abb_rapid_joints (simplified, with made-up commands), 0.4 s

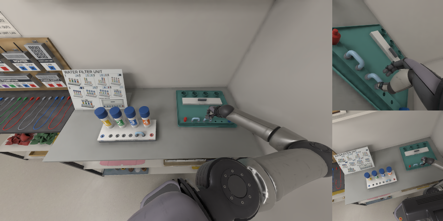R joints 98 113 59 107 -128 -38 46, 338 -514 83, -1 0 -100, 85 -53 0, 25, tips 13 21 105, 19 58 105, 6 58 105, -8 34 55. Torso joints 790. Base. Head -31 52. Camera 114 -41 696, 53 -32 -78, -51 -86 0
MoveAbsJ [97.5,113.4,58.8,106.6,-128.3,-37.8,45.6], v10, fine, tool0;
g_MoveTo 25.2;
Set_thumb [12.5,20.5,104.8];
Set_index [19.5,58.2,105.3];
Set_middle [5.6,58.4,105.2];
Set_ring [-8.2,33.7,55.1];
Set_torso [789.6];
Set_base [0.0,0.0,0.0];
Set_head [-30.8,51.6];

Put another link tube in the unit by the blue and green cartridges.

MoveAbsJ [98.4,111.9,54.3,104.5,-131.0,-33.6,48.4], v50, fine, tool0;
g_MoveTo 25.0;
Set_thumb [12.8,20.6,104.3];
Set_middle [5.6,58.5,105.1];
Set_ring [-8.2,33.6,55.0];
